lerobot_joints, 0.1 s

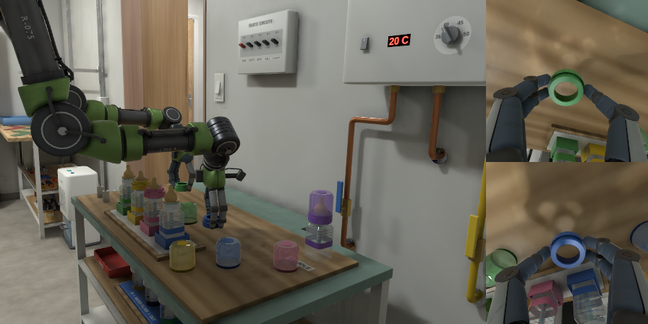R joints 7 5 86 39 -85 98, 517 -203 67, 0 0 -100, -28 -96 0, 47, tips 0 -32 145, 12 32 147, -12 32 147. L joints 1 22 64 40 -78 96, 612 163 67, 0 0 -100, 23 -97 0, 48, tips 0 33 145, 12 -32 146, -12 -32 147. Torso joints 689. Base. Camera 11 -1039 400, 57 80 -18, 81 -58 2
{"right_j1.pos": 6.8, "right_j2.pos": 5.4, "right_j3.pos": 86.0, "right_j4.pos": 39.4, "right_j5.pos": -84.7, "right_j6.pos": 97.8, "right_grip.pos": 38, "right_thumb_x.pos": 0.0, "right_thumb_y.pos": -32.2, "right_thumb_z.pos": 145.2, "right_index_x.pos": 11.5, "right_index_y.pos": 32.1, "right_index_z.pos": 146.7, "right_middle_x.pos": -11.5, "right_middle_y.pos": 32.5, "right_middle_z.pos": 146.7, "left_j1.pos": 1.2, "left_j2.pos": 21.6, "left_j3.pos": 63.9, "left_j4.pos": 39.8, "left_j5.pos": -78.3, "left_j6.pos": 96.4, "left_grip.pos": 38, "left_thumb_x.pos": 0.0, "left_thumb_y.pos": 32.7, "left_thumb_z.pos": 145.3, "left_index_x.pos": 11.5, "left_index_y.pos": -32.0, "left_index_z.pos": 146.5, "left_middle_x.pos": -11.5, "left_middle_y.pos": -32.2, "left_middle_z.pos": 146.6, "t1.pos": 689.4, "forward.pos": 0.0, "left.pos": 0.0, "turn_left.pos": 0.0}

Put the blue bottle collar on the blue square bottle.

{"right_j1.pos": 6.6, "right_j2.pos": 1.0, "right_j3.pos": 102.1, "right_j4.pos": 37.4, "right_j5.pos": -88.3, "right_j6.pos": 112.4, "right_grip.pos": 26, "right_thumb_x.pos": 0.0, "right_thumb_y.pos": -24.3, "right_thumb_z.pos": 143.6, "right_index_x.pos": 11.5, "right_index_y.pos": 25.4, "right_index_z.pos": 145.7, "right_middle_x.pos": -11.5, "right_middle_y.pos": 25.7, "right_middle_z.pos": 145.8, "left_j1.pos": 0.4, "left_j2.pos": 16.9, "left_j3.pos": 81.6, "left_j4.pos": 39.0, "left_j5.pos": -89.1, "left_j6.pos": 103.8, "left_grip.pos": 26, "left_thumb_x.pos": 0.0, "left_thumb_y.pos": 25.8, "left_thumb_z.pos": 143.4, "left_index_x.pos": 11.5, "left_index_y.pos": -26.1, "left_index_z.pos": 145.6, "left_middle_x.pos": -11.5, "left_middle_y.pos": -25.2, "left_middle_z.pos": 145.7, "t1.pos": 689.4, "forward.pos": 0.0, "left.pos": 0.0, "turn_left.pos": 0.0}
